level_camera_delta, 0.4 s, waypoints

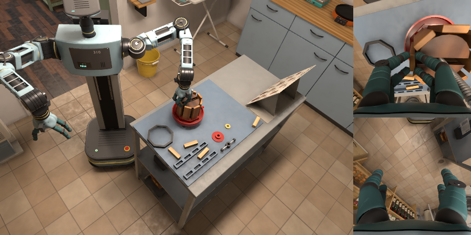R -447 944 583, 0 100 0, 99 0 12, 112, tips 19 -66 131, 19 66 131, -19 66 131, -19 -66 131. L 125 1102 933, -2 100 -1, 86 2 51, 7, tips 19 12 130, 19 -11 131, -19 -12 130, -19 12 130. Base. Camera 1285, 7 80 60, 100 -9 0

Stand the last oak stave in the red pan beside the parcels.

R500500500 L500500500500500500519t500510500i500490500m500490500r500509500 B500500500
